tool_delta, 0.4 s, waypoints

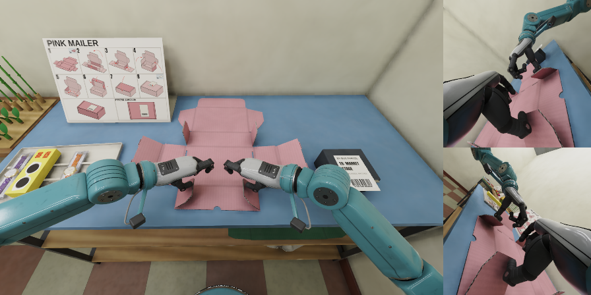R 44 438 256, -39 87 31, -79 -49 37, 29, tips 16 16 107, 16 77 108, 7 43 75. L -58 438 258, 39 88 27, -79 47 -39, 29, tips 16 -16 107, 16 -77 108, 6 -44 74. Base. Head 0 50. Camera 502, 0 76 64, 100 0 0

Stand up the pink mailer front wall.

R525537471518495473499t500501500i500499500m500500500 L471477471477503527501t500500500i500500500m500500500 B500500500 E500500
